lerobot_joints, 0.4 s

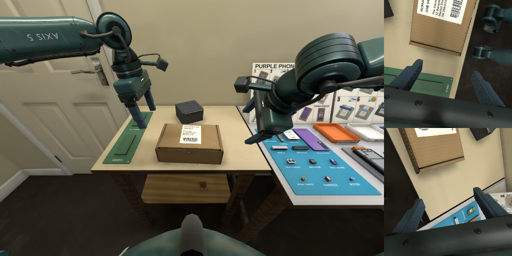R joints 144 50 -122 130 -85 64 -10, 415 -165 178, 50 10 -86, 87 -9 49, 90. L joints 123 37 -106 95 -59 86 -38, 456 139 186, 0 -14 -99, -100 4 0, 90. Torso joints 259. Base. Head 0 38. Camera 116 0 400, 79 0 -61, 0 -100 0
{"right_j1.pos": 144.0, "right_j2.pos": 49.8, "right_j3.pos": -122.2, "right_j4.pos": 130.4, "right_j5.pos": -85.2, "right_j6.pos": 64.4, "right_j7.pos": -9.7, "right_grip.pos": 82, "left_j1.pos": 123.0, "left_j2.pos": 37.3, "left_j3.pos": -106.2, "left_j4.pos": 95.3, "left_j5.pos": -59.3, "left_j6.pos": 86.0, "left_j7.pos": -37.5, "left_grip.pos": 82, "t1.pos": 259.5, "forward.pos": 0.0, "left.pos": 0.0, "turn_left.pos": 0.0, "pan.pos": 0.0, "tilt.pos": 37.9}

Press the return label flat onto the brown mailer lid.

{"right_j1.pos": 144.0, "right_j2.pos": 49.9, "right_j3.pos": -122.3, "right_j4.pos": 130.4, "right_j5.pos": -85.2, "right_j6.pos": 64.4, "right_j7.pos": -9.7, "right_grip.pos": 82, "left_j1.pos": 121.7, "left_j2.pos": 31.4, "left_j3.pos": -106.0, "left_j4.pos": 93.8, "left_j5.pos": -59.7, "left_j6.pos": 85.1, "left_j7.pos": -33.9, "left_grip.pos": 41, "t1.pos": 259.4, "forward.pos": 0.1, "left.pos": 0.1, "turn_left.pos": 0.0, "pan.pos": -0.1, "tilt.pos": 38.0}
